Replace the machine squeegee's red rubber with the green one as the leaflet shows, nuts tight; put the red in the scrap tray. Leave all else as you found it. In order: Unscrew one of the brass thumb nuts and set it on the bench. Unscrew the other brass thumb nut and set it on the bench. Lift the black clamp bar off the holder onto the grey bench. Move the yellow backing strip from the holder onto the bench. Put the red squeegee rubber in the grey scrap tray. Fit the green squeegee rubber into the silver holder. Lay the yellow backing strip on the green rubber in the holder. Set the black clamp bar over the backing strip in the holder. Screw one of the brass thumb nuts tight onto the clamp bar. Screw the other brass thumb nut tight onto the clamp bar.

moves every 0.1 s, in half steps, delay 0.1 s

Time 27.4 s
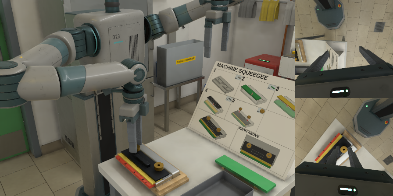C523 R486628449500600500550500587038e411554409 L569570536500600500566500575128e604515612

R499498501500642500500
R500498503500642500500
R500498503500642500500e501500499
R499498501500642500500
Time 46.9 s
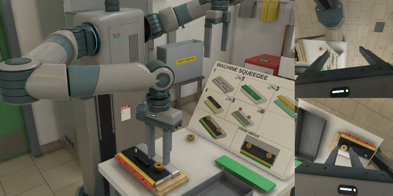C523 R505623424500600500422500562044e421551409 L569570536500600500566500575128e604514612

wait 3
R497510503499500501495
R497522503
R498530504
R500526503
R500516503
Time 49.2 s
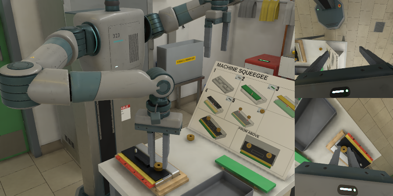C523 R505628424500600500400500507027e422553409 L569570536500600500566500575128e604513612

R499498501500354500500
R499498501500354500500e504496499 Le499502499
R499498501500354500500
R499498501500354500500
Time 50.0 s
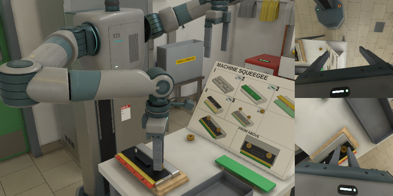C523 R505628424500600500502500400027e421552409 L569570536500600500566500575128e604514612

R500498503500354500500
R500498503500354500500e504494499
R500498503500354500500
R500498503500354500500
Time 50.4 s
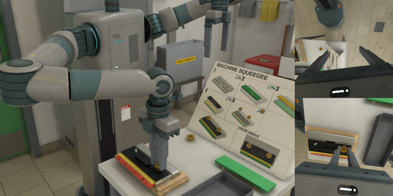C523 R505628424500600500575500434027e421551409 L569570535500600500566500575128e604513612

R500498503500354500500
R500498503500354500500
R499498501500354500500e507498499
R499498501500354500500
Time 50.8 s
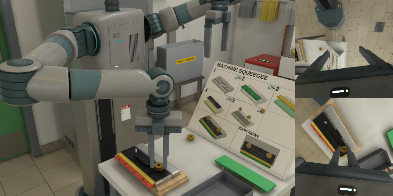C523 R505628424500600500599500512027e422552409 L569570535500600500566500575128e604513612

R497498503500354500500
R497498503500354500500
R497498503500354500500e504498499
R497498503500354500500
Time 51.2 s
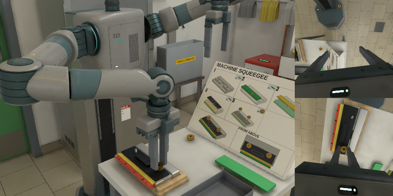C523 R505628424500600500558500581027e422551409 L569570536500600500566500575128e604513612

R499498501500360500500
R499498501500400500500
R499498501500444500500
hold
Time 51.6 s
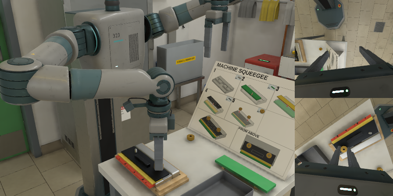C523 R505628424500600500499500600027e422551409 L569570536500600500566500575128e604513612

hold
hold
hold
R499500501500508500511
R499500501500522500500
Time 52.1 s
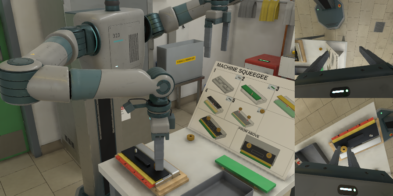C523 R505628424500600500497500600028e422551409 L569570536500600500566500575128e604513612

R499500501500560500500e503498497
R499498501500598500500
R500498503500626500500
R500498503500638500500e504500499
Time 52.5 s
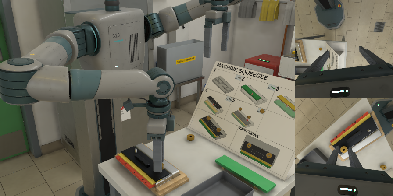C523 R505628424500600500533500595038e422551409 L569570536500600500566500575128e604513612

R500498503500640500500
R497498503500642500500
R499498501499642499500
R499498501500642500500e501500499
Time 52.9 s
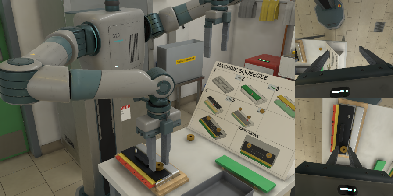C523 R505628424500600500590500543038e421552409 L569570536500600500566500575128e604513612

R499498501500642500500
R499498501500642500500
R500498503500642500500
R500498503500642500500
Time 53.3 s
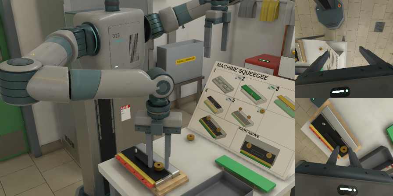C523 R505628424500600500593500464038e422552409 L569570536500600500566500575128e604513612

R499498501500642500500e504498499
R499498501500642500500
R499498501499642499500
R498498504500642500500
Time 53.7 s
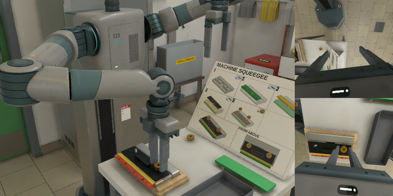C523 R505628424500600500538500407038e422552409 L569570536500600500566500575128e604514612

R497498503500642500500
R499498501500644500500e508502500
R499498501499644499500
R501498501499642499500
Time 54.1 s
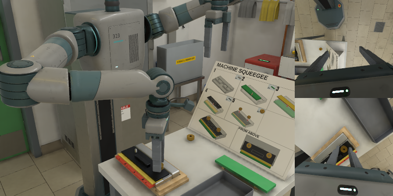C523 R505628424500600500458500409038e421552409 L569570536500600500566500575128e604513612

R500498503500642500500
R499498501500642500500e508502500
R499498501500642500500
R499498501500642500500
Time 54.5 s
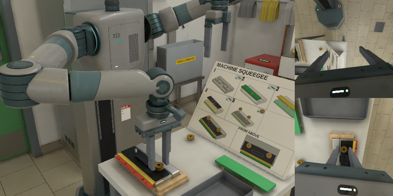C523 R505628424500600500405500468038e421553409 L569570536500600500566500575128e604513612

R499498501500642500500
R499498501500642500500e508502500
R499498501500642500500
R500498503500636500500
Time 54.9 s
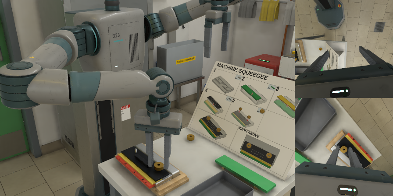C523 R505628424500600500411500546038e421553409 L569570536500600500566500575128e604513612

R500498503500598500500
R499498501500554500462
R499498501
R499498501500496500500
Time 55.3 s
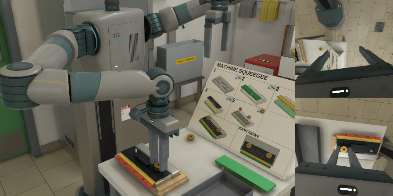C523 R505628424500600500447500585029e421554409 L569570536500600500566500575128e604513612

R499498501500454500500
R499498501500408500500e508494500
R499498501500374500500 Le502506496
R499498501500362500500
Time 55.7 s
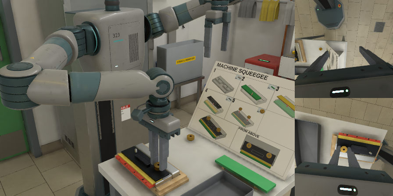C523 R505628424500600500418500558028e421553409 L569570536500600500566500575128e604513612

R499498501499358501500e504494499
R499498501499356501500
R499498501500356500500
R499498501500356500500
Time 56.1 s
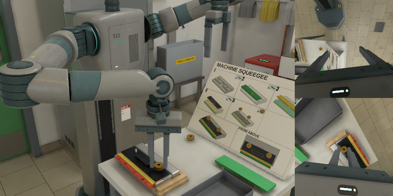C523 R505628424500600500400500490028e421553409 L569570536500600500566500575128e604514612

R499498501500356500500e506500500
R499498501500356500500
R499498501500356500500
R499498501500356500500e504492499
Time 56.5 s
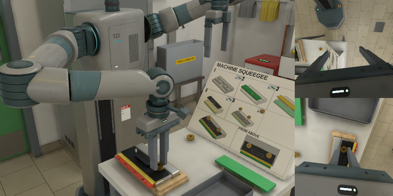C523 R505628424500600500439500421028e421553409 L569570536500600500566500575128e604514612

R499498501500356500500
R499498501500356500500
R499498501500356500500
R499498501500356500500
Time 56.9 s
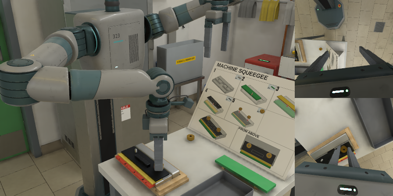C523 R505628424500600500517500401028e421552409 L569570536500600500566500575128e604514612

R500498503500356500500e504494499
R500498503500356500500
R500498503500356500500
R500498503500356500500
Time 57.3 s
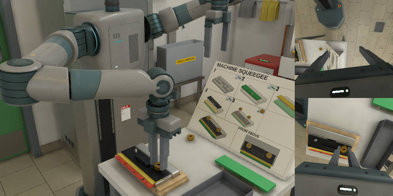C523 R505628424500600500584500445028e422551409 L569570536500600500566500575128e604514612

R500498503500356500500
R499498501500356500500e501498499
R497498503500356500500
R497498503500356500500
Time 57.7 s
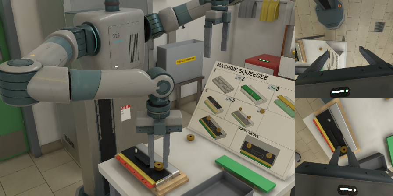C523 R505628424500600500597500524028e422551409 L569570535500600500566500575128e604514612

R497498503500356500500
R497498503500356500500e504498499
R497498503500356500500
R499498501500364500500
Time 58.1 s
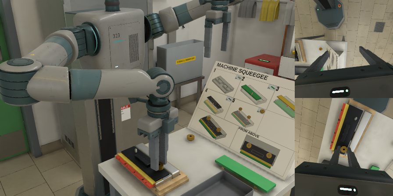C523 R505628424500600500549500587028e422551409 L569570536500600500566500575128e604514612

R499498501500402500500
R499498501500446500500
hold
hold
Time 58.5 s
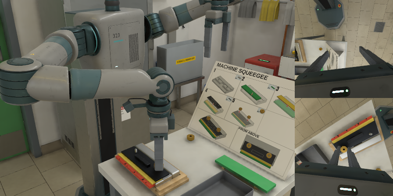C523 R505628424500600500498500600028e421551409 L569570536500600500566500575128e604514612

hold
hold
R497498503500506500510
R497500503500520500500
R499500501500558500500e507498499
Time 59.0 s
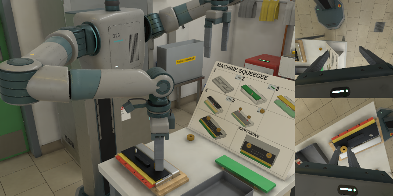C523 R505628424500600500499500600038e421551409 L569570536500600500566500575128e604514612

R499500501500598500500
R500498503500626500500
R500498503500638500500e506500497
R500498503500642500500
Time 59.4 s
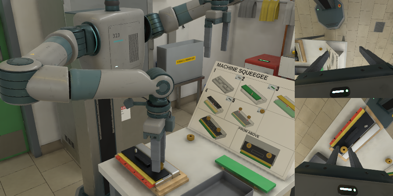C523 R505628424500600500559500581038e421551409 L569570536500600500566500575128e604514612

R499498501500642500500
R499498501500642500500
R499498501500642500500e501500499
R499498501500642500500
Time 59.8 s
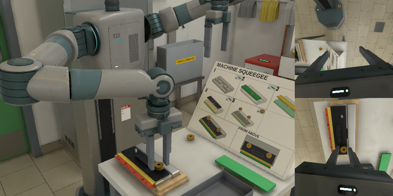C523 R505628424500600500597500523038e422552409 L569570536500600500566500575128e604514612

R499498501500642500500
R500498503500642500500
R500498503499642499500
R499498501499642499500e506500500
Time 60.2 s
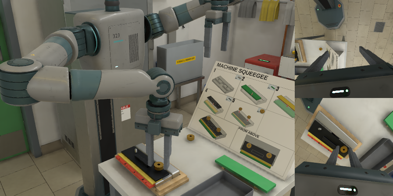C523 R505628424500600500584500445038e422552409 L569570536500600500566500575128e604514612

R499498501499642499500
R499498501500644500500
R499498501500644500500
R499498501500642500500e504500499
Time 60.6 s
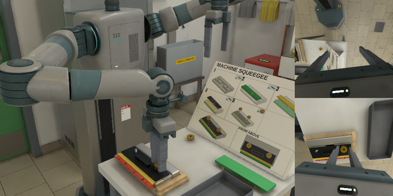C523 R505628424500600500518500402038e422552409 L569570536500600500566500575128e604514612

R500498503499642499500
R500498503499642499500
R500498503500642500500
R499498501500642500500
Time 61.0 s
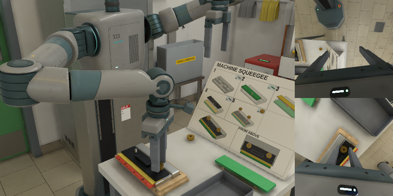C523 R505628424500600500441500419038e421553409 L569570536500600500566500575128e604514612

R499498501500642500500e506504500
R499498501500642500500
R499498501500642500500
R499500501500642500500e506500500
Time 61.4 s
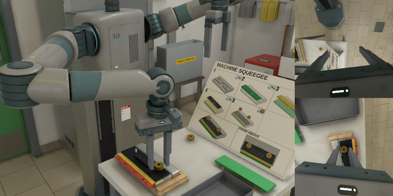C523 R505628424500600500401500487038e421553409 L569570535500600500566500575128e604514612

R499498501500642500500
R499498501500642500500
R499498501500636500500
R499498501500598500500
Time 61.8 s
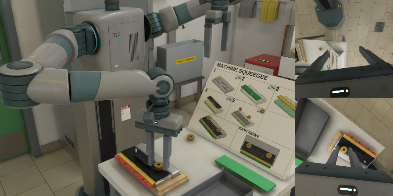C523 R505628424500600500423500563038e421554409 L569570536500600500566500575128e604513612

R500498503500554500461
hold
R498498504500496500500
R500498503500454500500e504492499
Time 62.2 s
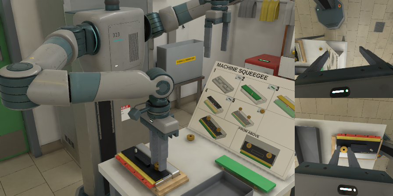C523 R505628424500600500447500585029e421554409 L569570536500600500566500575128e604513612

R500498503500408500500
R500498503499374501500
R500498503500360500500
R500498503500358500500
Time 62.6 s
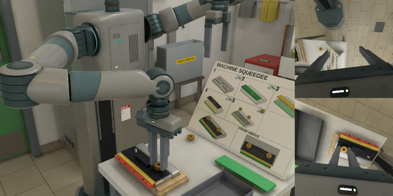C523 R505628424500600500409500541029e422553409 L569570535500600500566500575128e604514612

R498498504500356500500e506496500
R497498503500356500500
R497498503500356500500
R497498503500356500500
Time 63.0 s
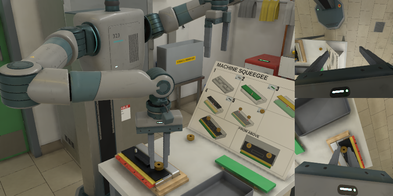C523 R505628424500600500404500470029e421553409 L569570535500600500566500575128e604513612

R497498503500356500500e506496500 Le499502496
R497498503500356500500
R497498503500356500500
R497498503500356500500
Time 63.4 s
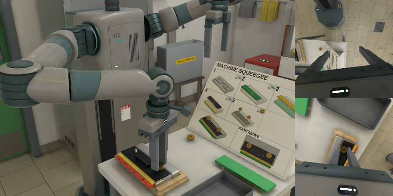C523 R505628424500600500457500410029e421552409 L569570536500600500566500575128e604514612

R497498503500356500500e504494499
R497498503500356500500
R497498503500356500500
R497498503499356501500
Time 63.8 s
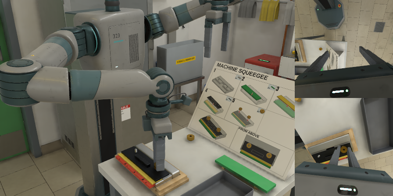C523 R505628424500600500536500407029e421552409 L569570536500600500566500575128e604514612

R499498501499356501500
R499498501500356500500e507494499
R499498501500356500500
R499498501500356500500
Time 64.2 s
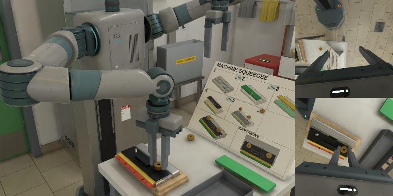C523 R505628424500600500593500463029e422551409 L569570536500600500566500575128e604513612

R499498501500356500500
R499498501500356500500
R499498501500356500500e507498499
R499498501500354500500
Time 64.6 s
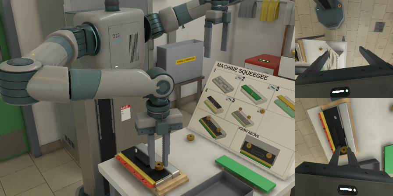C523 R505628424500600500590500543029e421551409 L569570536500600500566500575128e604514612

R499498501500354500500
R499498501500356500500
R499498501500364500500e504498499
R499498501500402500500
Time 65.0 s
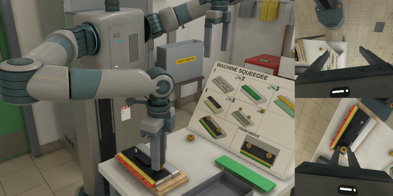C523 R505628424500600500520500598029e422551409 L569570536500600500566500575128e604513612

R499498501500446500500
hold
R500498503500494500500
hold
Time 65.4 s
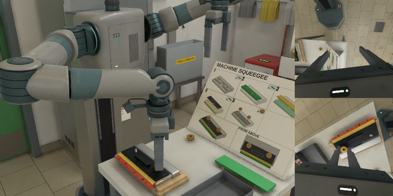C523 R505628424500600500497500600029e422551409 L569570536500600500566500575128e604513612

hold
R500498503500508500510
R499500501500522500509
R499500501500560500500
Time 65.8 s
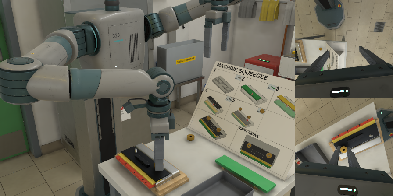C523 R505628424500600500499500600029e422551409 L569570535500600500566500575128e604513612

R499500501500598500500
R499500501500626500500e504500499
R499500501500638500500
R499498501500640500500
